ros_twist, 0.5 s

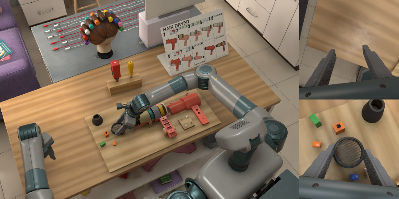R 656 132 49, 31 35 -88, 75 -66 0, 68. L 618 526 180, 0 0 -100, 35 -94 0, 63. Base. Camera -149 546 1502, 47 -36 -80, -61 -80 0

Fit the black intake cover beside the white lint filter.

right_twist: {linear: {x: -0.016, y: -0.071, z: 0.176}, angular: {x: -0.21, y: 0.27, z: -0.57}}
right_gripper: {position: 0.062}
left_twist: {linear: {x: 0.000, y: 0.000, z: 0.000}, angular: {x: 0.00, y: 0.00, z: 0.00}}
left_gripper: {position: 0.063}
cmd_vel: {linear: {x: 0.000, y: 0.000}, angular: {z: 0.000}}
